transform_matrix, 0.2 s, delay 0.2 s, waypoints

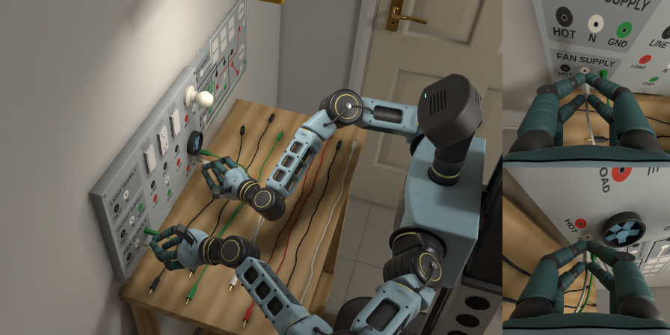R 621 12 99, 88 -45 -17, 0 -35 94, 0, tips 19 -6 131, 19 6 131, -19 9 131, -19 -9 132. L 619 311 137, 91 -9 -41, -2 -98 17, 0, tips 19 5 131, 19 -7 131, -19 -9 131, -19 9 132. Base. Camera 174 963 1169, 23 -66 -71, -94 -33 0
right matrix: 0.478 0.005 0.879 0.621 0.825 -0.347 -0.447 0.012 0.303 0.938 -0.170 0.099; gripper: 0.000; thumb: 0.019 -0.006 0.131; index: 0.019 0.006 0.131; middle: -0.019 0.009 0.131; ring: -0.019 -0.009 0.132
left matrix: 0.421 -0.023 0.907 0.619 0.149 -0.984 -0.094 0.311 0.895 0.174 -0.411 0.137; gripper: 0.000; thumb: 0.019 0.005 0.131; index: 0.019 -0.007 0.131; middle: -0.019 -0.009 0.131; ring: -0.019 0.009 0.132
base: 0.000 0.000 0.000

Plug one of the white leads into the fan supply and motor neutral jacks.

right matrix: 0.483 0.003 0.876 0.630 0.821 -0.349 -0.452 0.014 0.304 0.937 -0.171 0.102; thumb: 0.019 -0.002 0.129; index: 0.019 0.000 0.128; middle: -0.019 0.002 0.129; ring: -0.019 0.001 0.128
left matrix: 0.421 -0.023 0.907 0.631 0.149 -0.984 -0.094 0.311 0.895 0.175 -0.411 0.137; thumb: 0.019 0.000 0.129; index: 0.019 0.000 0.128; middle: -0.019 0.000 0.128; ring: -0.019 0.000 0.128
